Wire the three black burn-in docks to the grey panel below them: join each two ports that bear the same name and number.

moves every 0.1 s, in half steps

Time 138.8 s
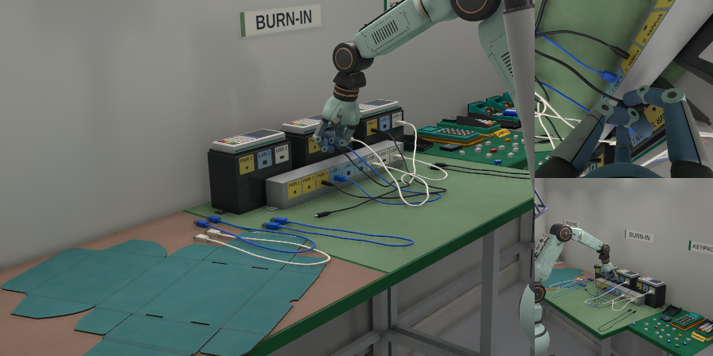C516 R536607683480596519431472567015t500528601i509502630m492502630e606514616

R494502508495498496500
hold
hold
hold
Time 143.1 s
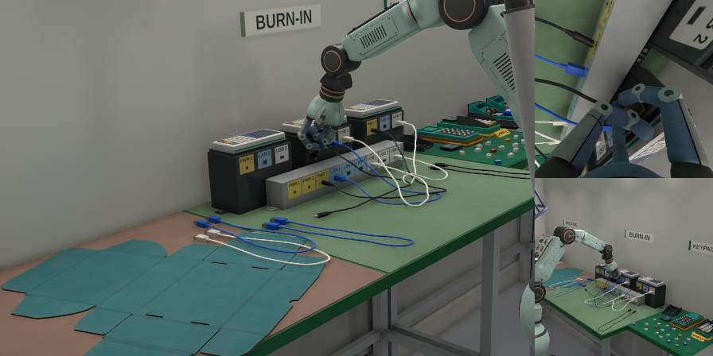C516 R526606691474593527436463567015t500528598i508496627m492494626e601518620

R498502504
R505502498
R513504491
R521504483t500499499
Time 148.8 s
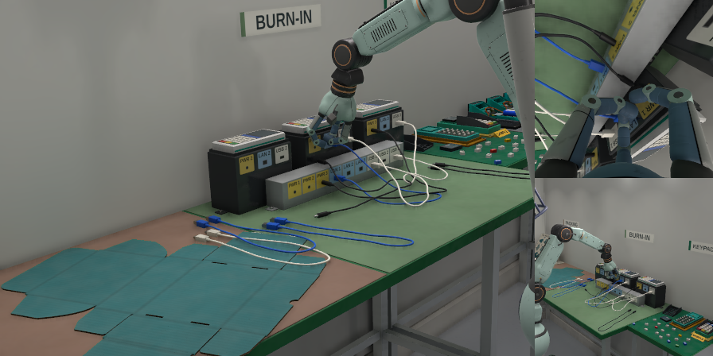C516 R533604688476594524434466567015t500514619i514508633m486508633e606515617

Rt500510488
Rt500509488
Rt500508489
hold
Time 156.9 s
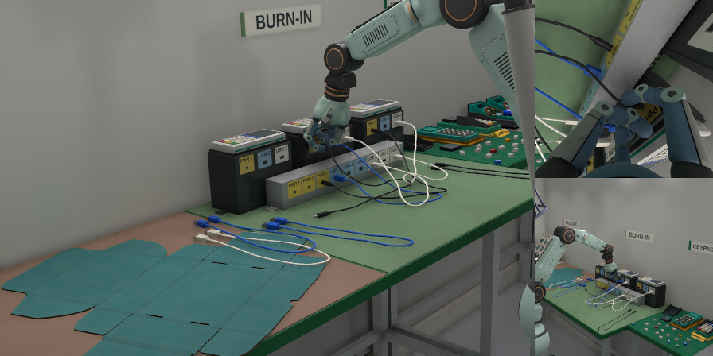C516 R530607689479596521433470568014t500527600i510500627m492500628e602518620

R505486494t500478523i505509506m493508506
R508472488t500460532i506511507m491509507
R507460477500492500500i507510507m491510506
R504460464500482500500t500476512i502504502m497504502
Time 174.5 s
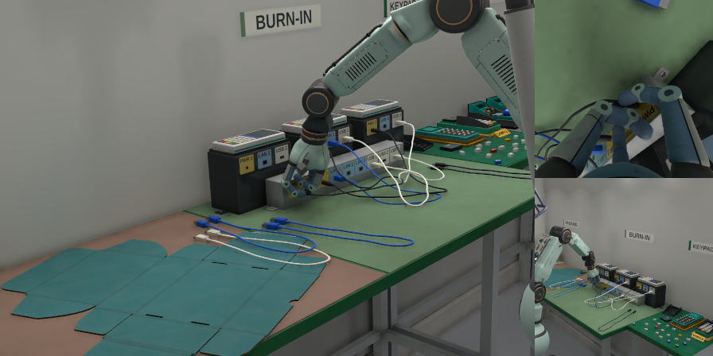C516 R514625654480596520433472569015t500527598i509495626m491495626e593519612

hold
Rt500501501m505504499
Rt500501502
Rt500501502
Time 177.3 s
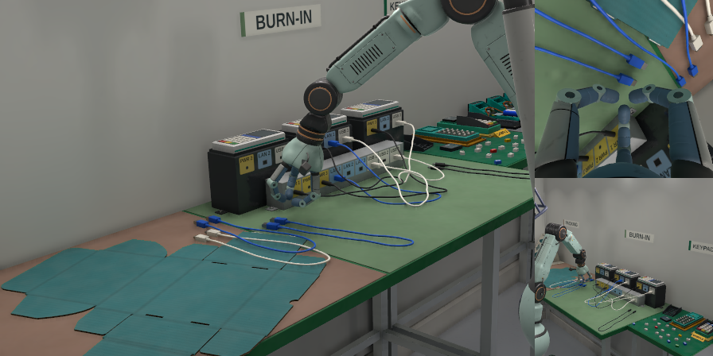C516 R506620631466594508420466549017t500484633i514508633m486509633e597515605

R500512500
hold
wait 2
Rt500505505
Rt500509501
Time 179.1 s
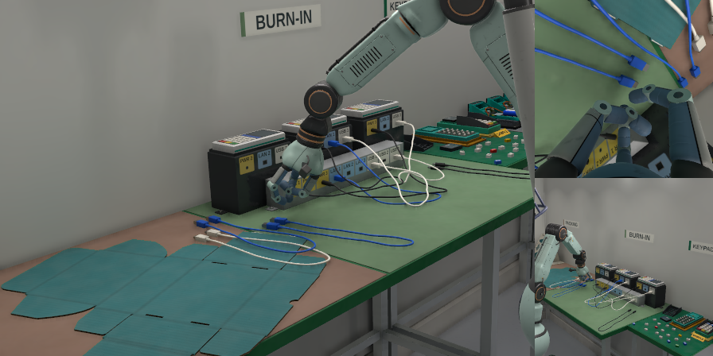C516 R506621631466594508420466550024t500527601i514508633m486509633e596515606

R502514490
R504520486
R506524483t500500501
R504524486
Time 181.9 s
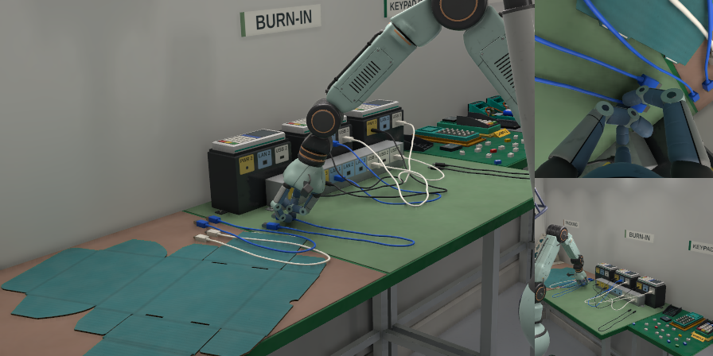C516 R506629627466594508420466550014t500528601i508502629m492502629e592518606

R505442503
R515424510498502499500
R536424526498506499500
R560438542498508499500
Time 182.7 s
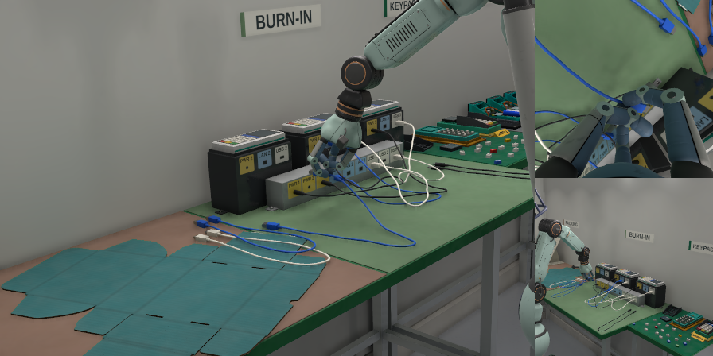C516 R530611642466594508425468557014t500528601i508502629m492502629e614507603

R590500558499508497500
R592500559499508497500
R587500559498508499500
R587500559498508499500
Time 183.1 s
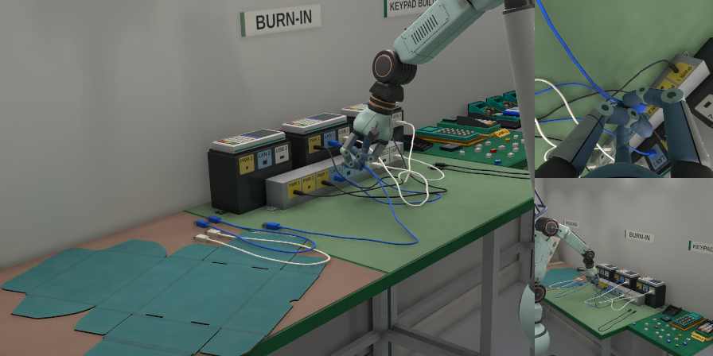C516 R550610655467594509428469562014t500528601i508502629m492502629e622504600

R587504563499508497500
R581508567499508497500
R570516575498508499500
R558526583496508498500
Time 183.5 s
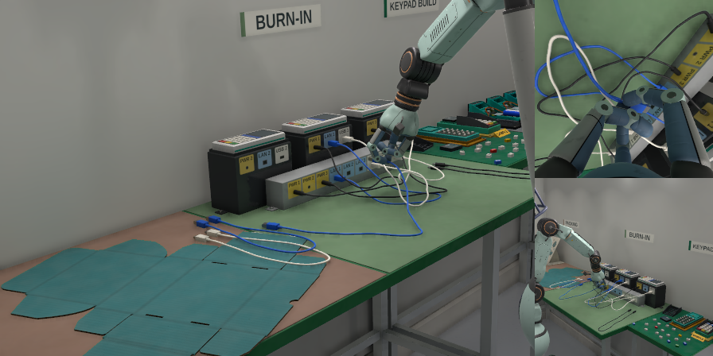C516 R566613670467594509432470567014t500528601i508502629m492502629e623504602

R535536585499508497500
R512542581499508497500
R497540567500506500500
R487536551500504500500
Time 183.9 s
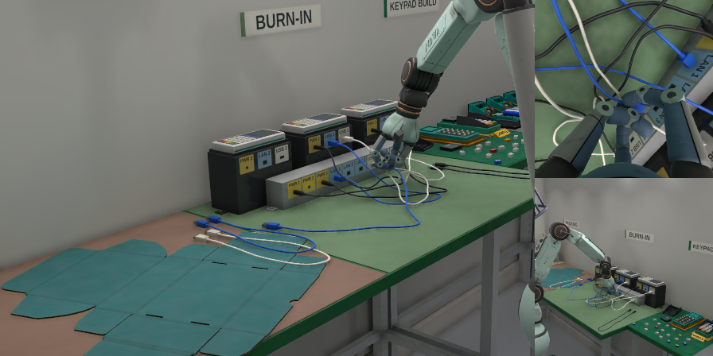C516 R569621686468594509435472570014t500528601i508502629m492502629e617510616

R484528530
R485520517
hold
hold
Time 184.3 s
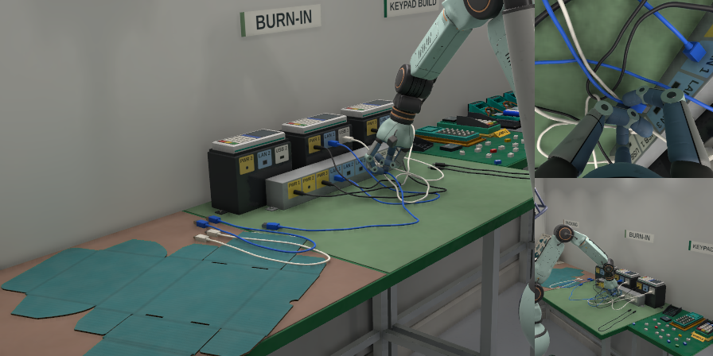C516 R566625690469595509435472571014t500528601i508502629m492502629e614514622

R500500500
hold
hold
hold
hold
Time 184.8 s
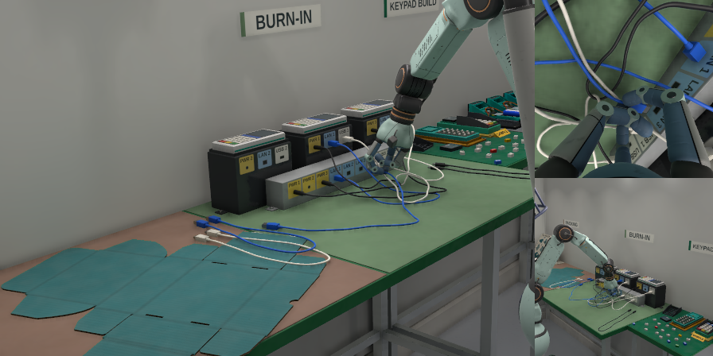C516 R566625690469595509435472571014t500528601i508502629m492502629e614514622

R489500510500502496500
R478502518497504492500
R478504518
R484502515499502497500
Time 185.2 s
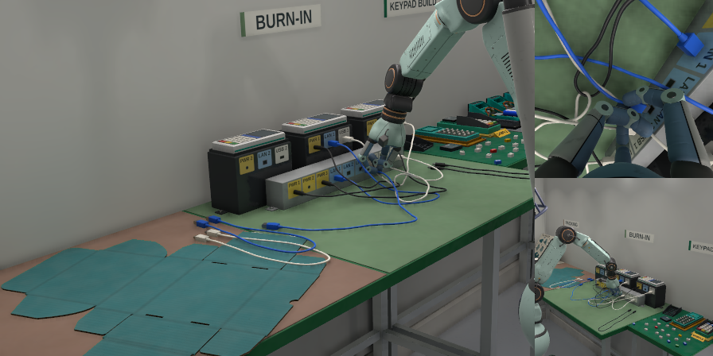C516 R563625693473596508435475572014t500528601i508502629m492502629e612516624

R490500511
R491498509
R495500506
R496500505
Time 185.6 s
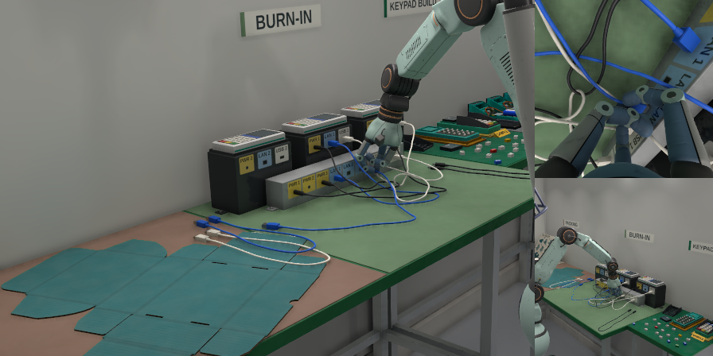C516 R561625695473596508436475572014t500528601i508502629m492502629e611517626

hold
hold
hold
R495500506
R490502511
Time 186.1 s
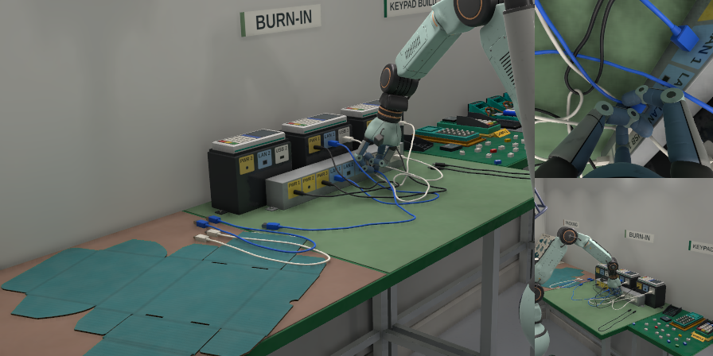C516 R561625695473596508436475572014t500528601i508501629m492501629e611517626

R488502512505498498500
R487502514510498494500
R487500514511500492500
R484500515512500493500
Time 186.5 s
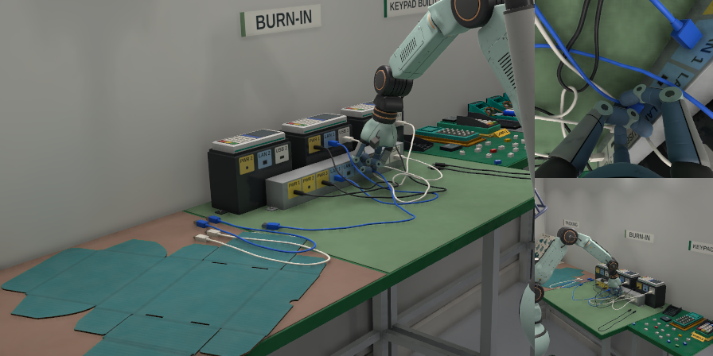C516 R559625697477596514434474570014t500528601i508498627m491498627e609518626

R483500516512500493500
R483500516510500494500
R484500515506500496500t500499498
Rt500498499i495504499
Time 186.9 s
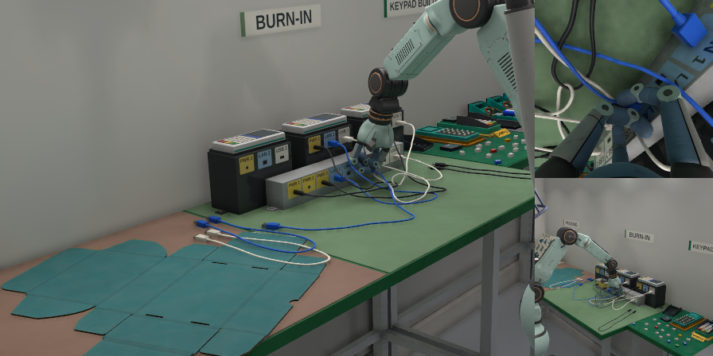C516 R558625698481596519433473569016t500528600i508494625m491494626e608518626

Rt500497501
Rt500499498
R489498508t500501499m506505499
R494498504
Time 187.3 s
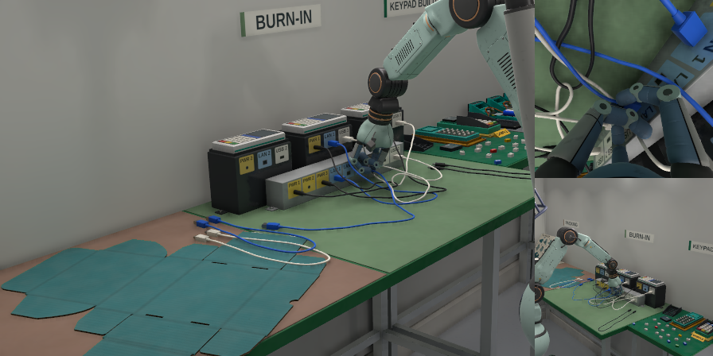C516 R558625699480596519433472569016t500527599i508493625m491493625e608518626

R498498499
R502498496
R505498494t500501501
R509498491t500500499
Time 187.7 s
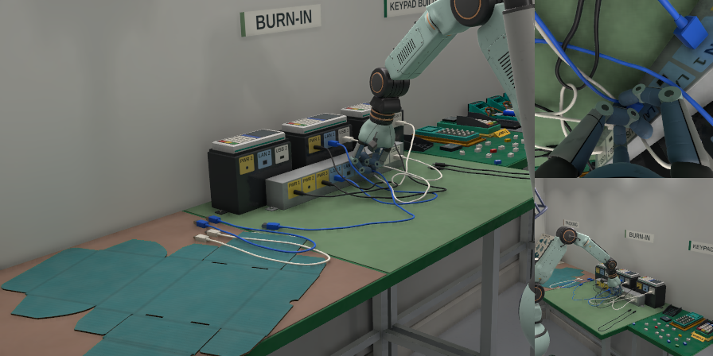C516 R559625697480596520433472569014t500528599i508498628m491498628e609517624

R510498489i494501496m507501496
Ri494499496
hold
Ri495499497m507499496
hold
R503498495t500490515i503505504m498505504
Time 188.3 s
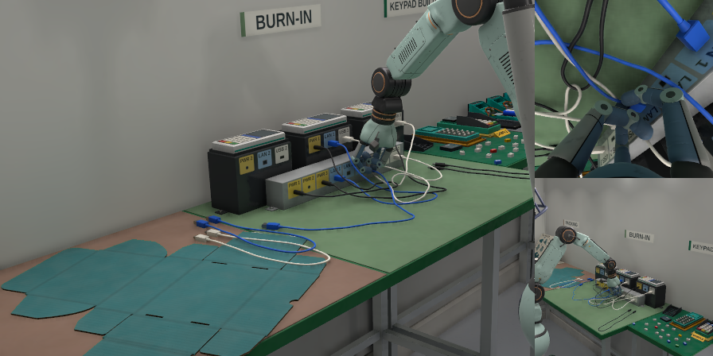C516 R560625697481596520433472569013t500527598i508500629m491501629e609516624

R504486495t500464533i508508505m493508505
R504468495t500460530i508509504m492509504
R502444492502496501500t500470518m495507502
R497424483502494501500t500486506i502503501m499502500
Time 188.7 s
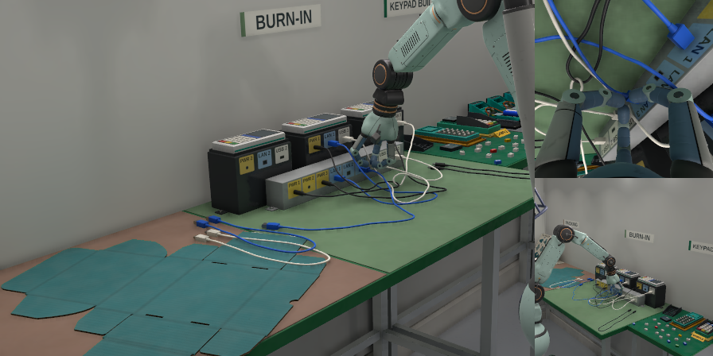C516 R561618695480596520432472568015t500489631i515509633m485509634e612514620

R485422466500494500500i499500500m501499499
R467428449500492500500i498499499
R449450434502490501500i498498499
R438470424502488501500
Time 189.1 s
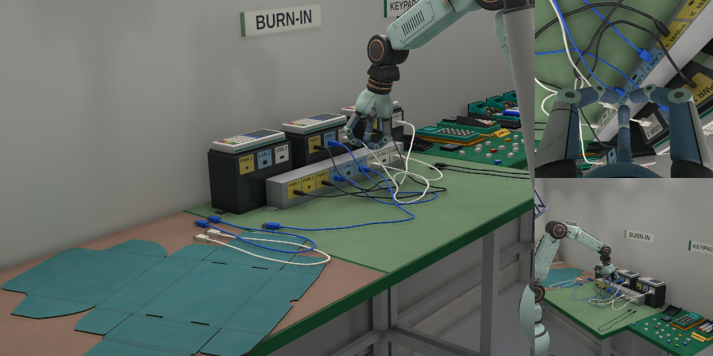C516 R554603685479596520428471563017t500484633i514509633m485509633e616509610

R434488420499490502500
R430496418499490502500
R433502422501490503500
R431502421501488503500
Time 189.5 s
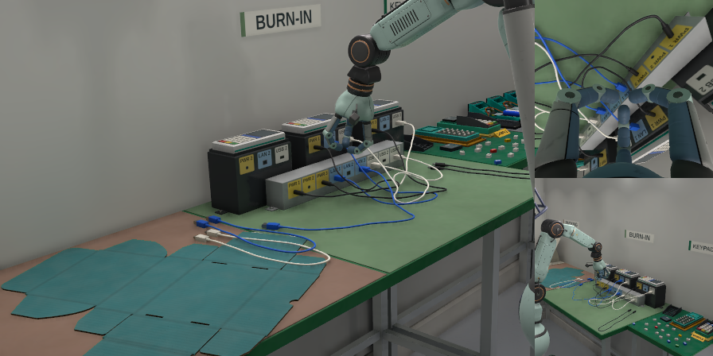C516 R540602668476595519424470557017t500484633i514508633m485508633e615507606

R433500422499488502500
R433500422499490502500
R429500420501490503500
R429500420501488503500
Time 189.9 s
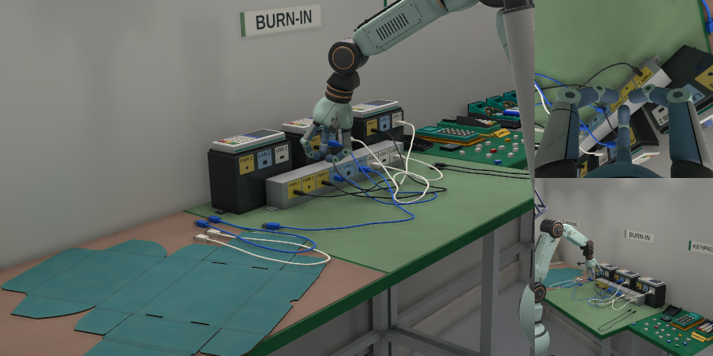C516 R525602651474595518420468551017t500484633i514508633m485508633e611508604

R431502421499488502500
R431504421499490502500
R433510422501490503500
R435522423500490504500
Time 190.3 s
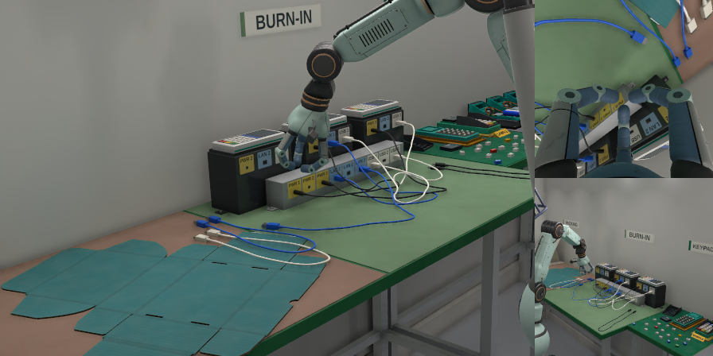C516 R510603634472595516417467545017t500484633i514508633m485508633e604511602

R446544437498490504500
R461562453499490502500
R479564475499492502500
R494558490
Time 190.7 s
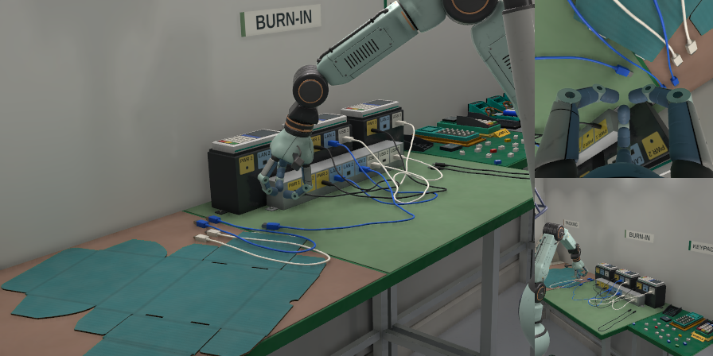C516 R501614623470594514414466539017t500484633i514508633m485508633e595515602

R500544500499498502500
R500528500
R500514500
hold
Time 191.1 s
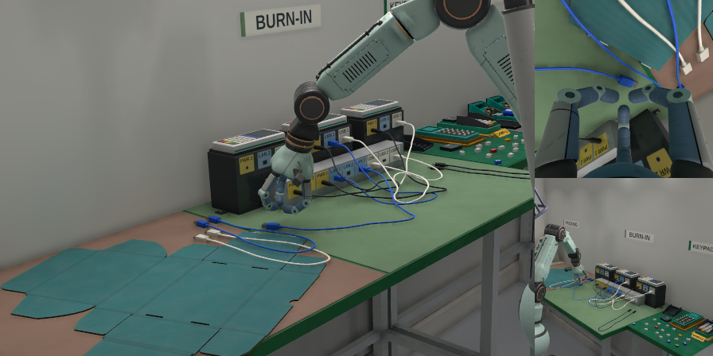C516 R500621623469594514414466538017t500484633i514508633m485508633e592517602

hold
hold
Rt500505505
Rt500509501
Rt500514493
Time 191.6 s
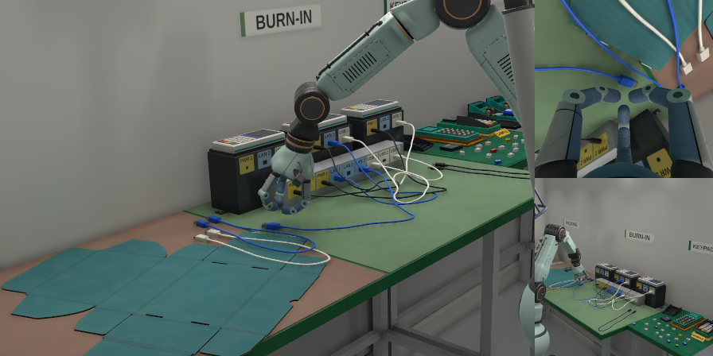C516 R500621623469594514414466538014t500488636i514508633m485508633e592517602

Rt500514493
Rt500513492
Rt500512491
Rt500512490
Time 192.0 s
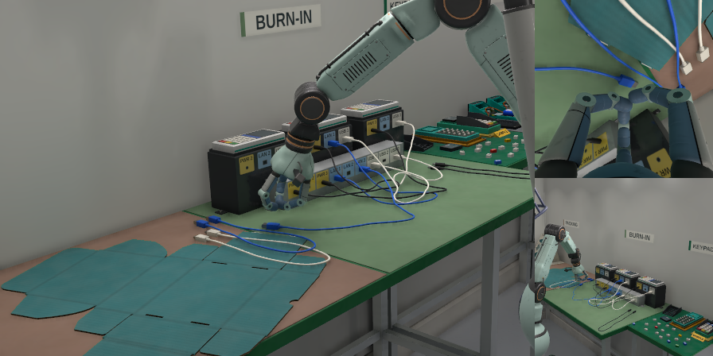C516 R500621623469594514414466538010t500506625i514508633m485508633e592517602

Rt500511490
Rt500510489
Rt500510489
Rt500509488
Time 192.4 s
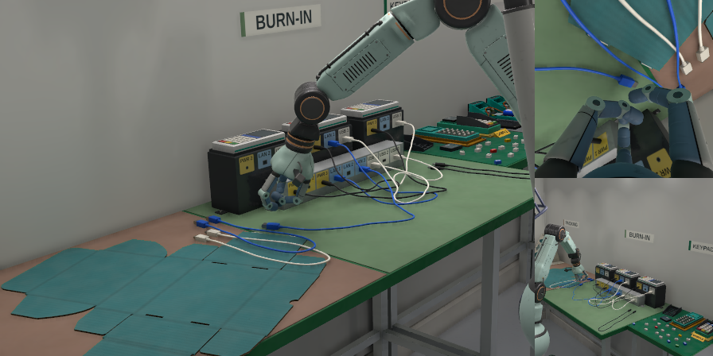C516 R500621623469594514414466538019t500520612i514508633m485508633e592517602

Rt500508488
hold
R503508495
R507516490502498501500
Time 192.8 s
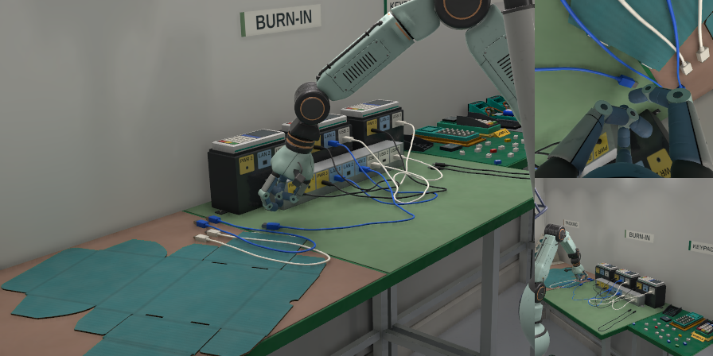C516 R501622622469594514414466538024t500527600i514508633m485508633e592517602

R508522488
R508524488t500500501
R507524490
R504522491500498500500
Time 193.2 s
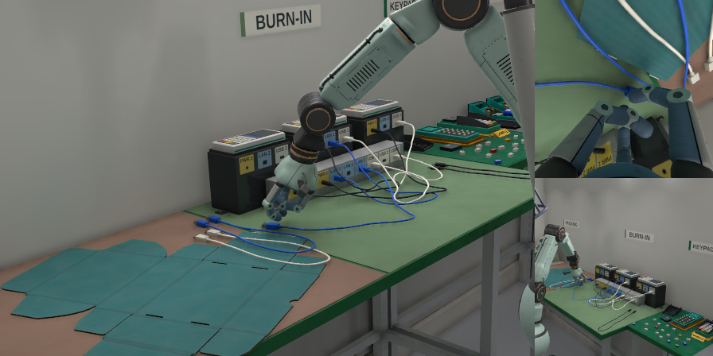C516 R502627620468594514414465537024t500527601i514508633m485508633e591517602

R501520494t500500498
R501518498
R497514501
R497510501
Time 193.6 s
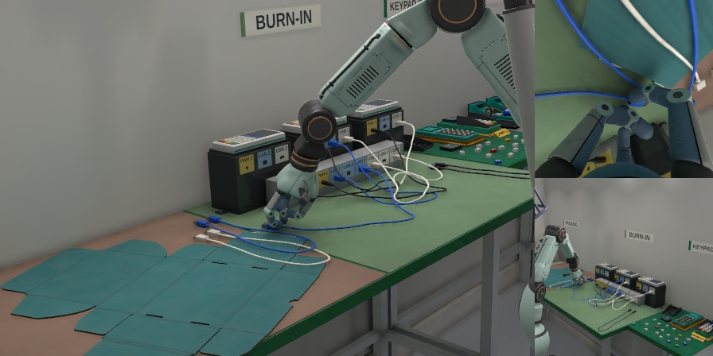C516 R502631619468594514414465537024t500528599i514508633m485508633e589519602

R497508501
Rt500500501
hold
Rt500500502
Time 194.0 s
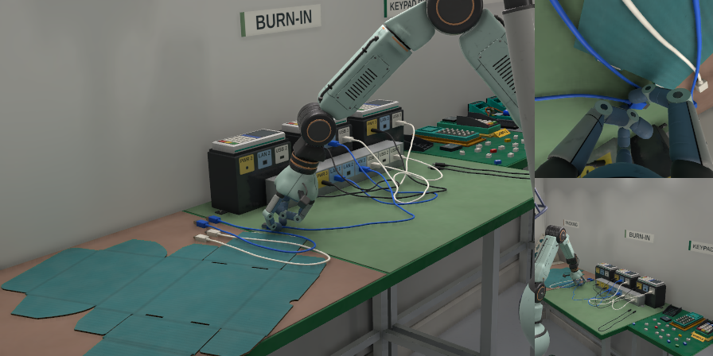C516 R502632620468594514414465537024t500528599i514508633m485508633e588519602

hold
hold
Rt500500498i495497501m505497501
Ri492495494m508495494
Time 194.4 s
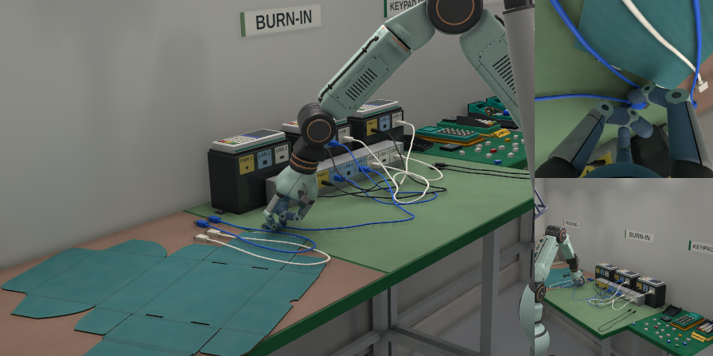C516 R502632620468594514414465537021t500528599i512507633m488507633e588519602

Ri492495494m508495494
Ri492495493m508495493
Ri491497493m508497493
Rt500500501i491499493m509498493
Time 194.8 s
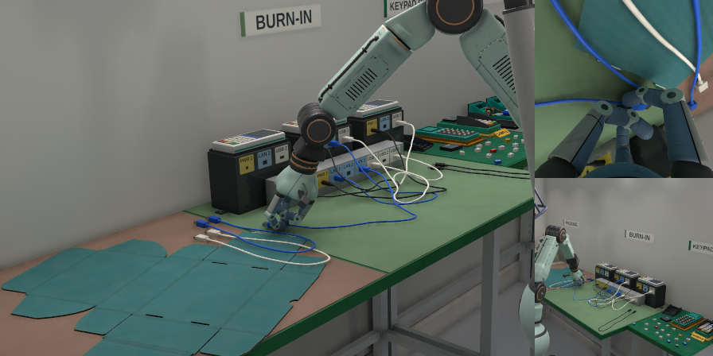C516 R502632620468594514414465537014t500528598i508502628m491502628e588519602

hold
Rt500500502
hold
hold
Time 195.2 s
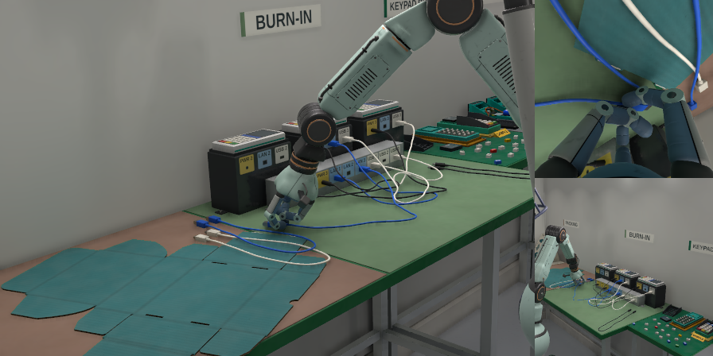C516 R502632620468594514414465537014t500528601i508502628m491502628e588519602

R500484500
R500466500
R506440505501502498500
R516422514501504498500
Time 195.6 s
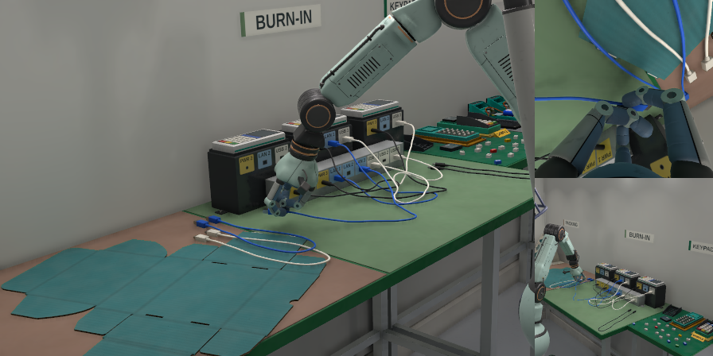C516 R503622620469594515414466537014t500528601i508502628m491502628e592517602

R535422530500506500500
R557436547500508500500
R573460561501510498500
R579480566503510499500
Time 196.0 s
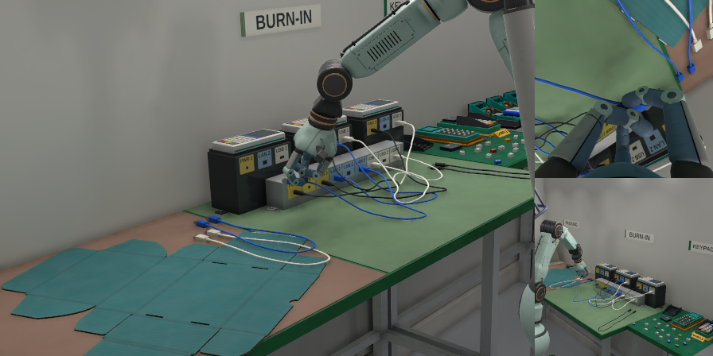C516 R516610631470594517416465542014t500528601i508502628m491502628e605510602

R583490568503510499500
R585494569501510498500
R585496569501510498500
R585498569503508499500
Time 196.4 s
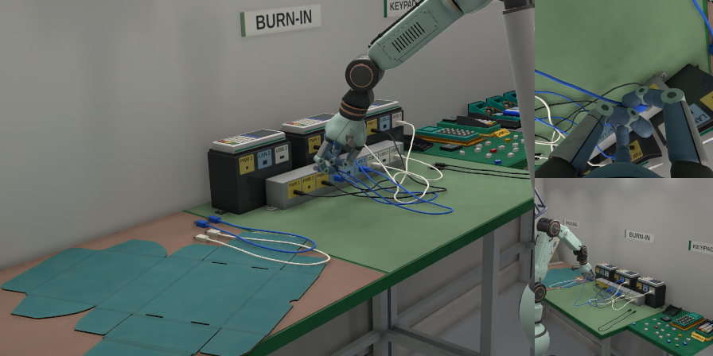C516 R534609646471594519419465548014t500528601i508502628m491502628e617506601

R585496569503508499500
R585496569503510499500
R585498569502510496500
R585498569502510496500
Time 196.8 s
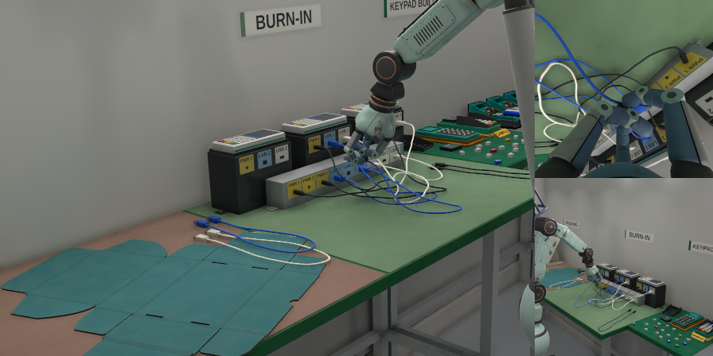C516 R553609660473594522422465552014t500528601i508502628m491502628e624504599

R581496567501510498500
R583496568503510499500
R585498569503508499500
R585498569502508496500
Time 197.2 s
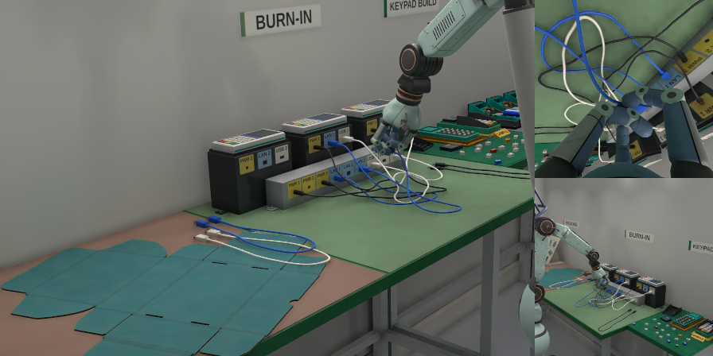C516 R571608675474593525426464557014t500528601i508502628m491502628e626503598

R583498568502510496500
R583498568503510499500
R582496570503510499500
R578496574502510496500
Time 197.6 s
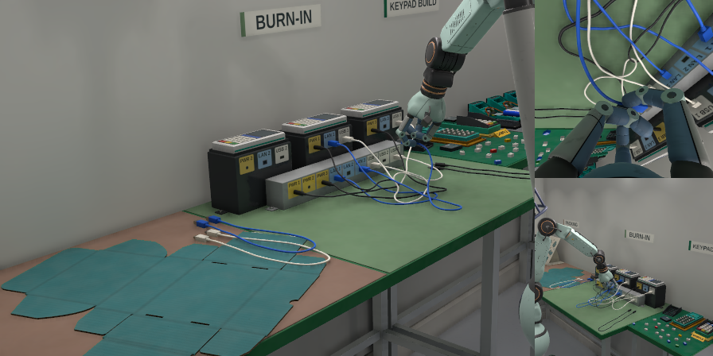C516 R589607690477593527430464562014t500528601i508502628m491502628e625504601

R567496583502510496500
R551494593503510499500
R526492599503508499500
R502492603503508499500
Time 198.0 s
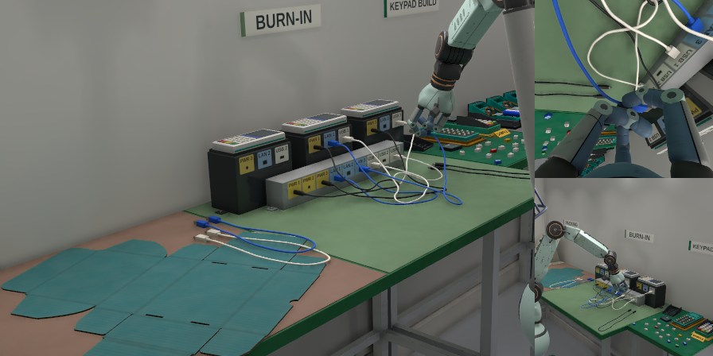C516 R597605710479593530434464566014t500528601i508502628m491502628e623508614

R482494602503510499500
R471496595503510499500
R468500576503506499500
R469506561503504499500
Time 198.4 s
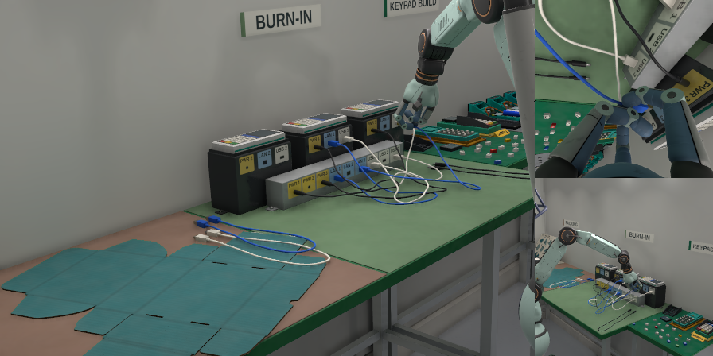C516 R592605729482593531437465569014t500528601i508502628m491502628e620516629

R475510539
R481510522
R491504509
hold
